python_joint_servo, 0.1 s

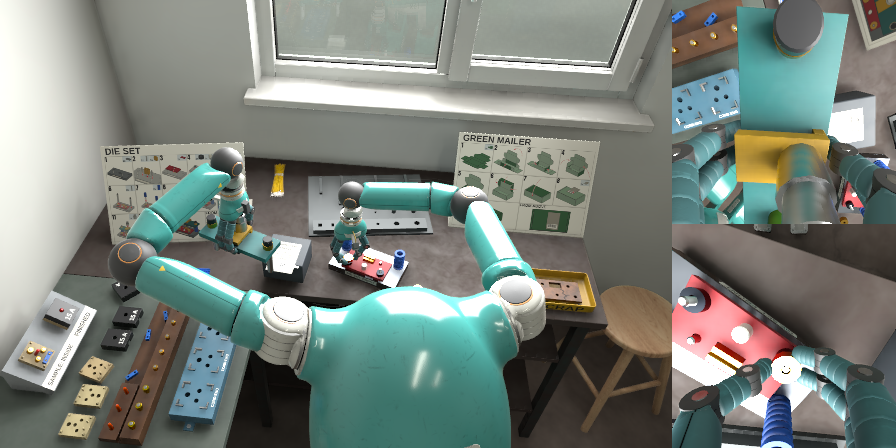R joints 111 29 -81 79 90 -83 -23, 520 39 810, 0 0 -100, -11 99 0, 17, tips 0 -18 145, 12 16 146, -12 18 146. L joints 105 94 -61 110 -73 98 11, 455 333 989, 0 0 -100, 84 -54 1, 65, tips 0 41 145, 12 -41 146, -12 -41 146. Torso joints 394. Base. Camera -543 214 1979, 71 -9 -69, -12 -99 1
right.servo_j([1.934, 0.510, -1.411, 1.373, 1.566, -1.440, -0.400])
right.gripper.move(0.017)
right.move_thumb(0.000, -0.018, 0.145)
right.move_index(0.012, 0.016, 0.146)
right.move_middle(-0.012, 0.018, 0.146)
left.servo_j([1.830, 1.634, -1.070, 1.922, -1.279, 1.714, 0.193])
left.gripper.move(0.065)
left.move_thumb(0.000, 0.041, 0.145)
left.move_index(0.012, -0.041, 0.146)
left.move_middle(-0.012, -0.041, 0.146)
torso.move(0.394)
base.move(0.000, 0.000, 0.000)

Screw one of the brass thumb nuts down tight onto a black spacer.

right.servo_j([1.937, 0.509, -1.423, 1.371, 1.573, -1.429, 0.096])
right.gripper.move(0.003)
right.move_thumb(0.000, -0.002, 0.138)
right.move_index(0.012, 0.006, 0.142)
right.move_middle(-0.012, 0.006, 0.142)
left.servo_j([1.834, 1.633, -1.067, 1.920, -1.275, 1.721, 0.195])
left.gripper.move(0.050)
left.move_thumb(0.000, -0.005, 0.128)
left.move_index(0.012, -0.001, 0.135)
left.move_middle(-0.012, 0.000, 0.133)
torso.move(0.396)
